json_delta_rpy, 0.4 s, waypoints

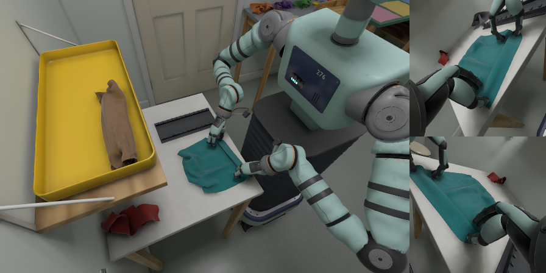R 349 -80 16, -5 13 -99, 93 37 0, 26, tips 13 20 104, 18 59 105, 4 58 105. L 319 91 15, -5 -13 -99, -94 33 0, 26, tips 13 -20 105, 18 -59 105, 3 -59 105. Base. Camera 614 335 709, -26 -53 -80, -91 41 3

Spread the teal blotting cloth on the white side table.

{"right": {"position": {"x": -0.3, "y": 0.1, "z": -4.4}, "rotation": {"roll": 0.0, "pitch": -0.4, "yaw": 0.7}, "thumb": {"thumb_x": -0.1, "thumb_y": 1.0, "thumb_z": 0.0}, "index": {"index_x": -0.2, "index_y": -0.9, "index_z": 0.1}, "middle": {"middle_x": -0.6, "middle_y": -1.2, "middle_z": -0.3}}, "left": {"position": {"x": 0.0, "y": -0.1, "z": -3.2}, "rotation": {"roll": 0.1, "pitch": -0.1, "yaw": -0.7}, "thumb": {"thumb_x": 0.1, "thumb_y": 0.3, "thumb_z": 0.1}, "index": {"index_x": 0.0, "index_y": 1.0, "index_z": 0.0}, "middle": {"middle_x": 0.0, "middle_y": 0.9, "middle_z": -0.1}}, "base": {"forward": 0.8, "left": 0.0, "turn_left": 0.0}}
